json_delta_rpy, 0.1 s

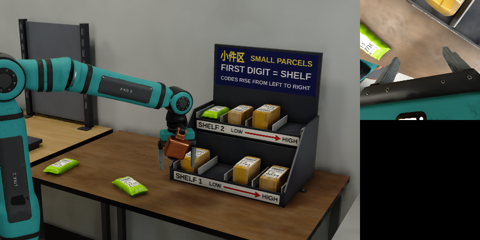R 523 -207 104, 1 0 -100, 77 -64 1, 97. Camera -677 -1233 734, 73 62 -29, 65 -76 0

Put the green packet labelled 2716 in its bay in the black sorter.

{"arm": {"position": {"x": -17.8, "y": 19.8, "z": -7.6}, "rotation": {"roll": -0.1, "pitch": -0.3, "yaw": 4.7}}}
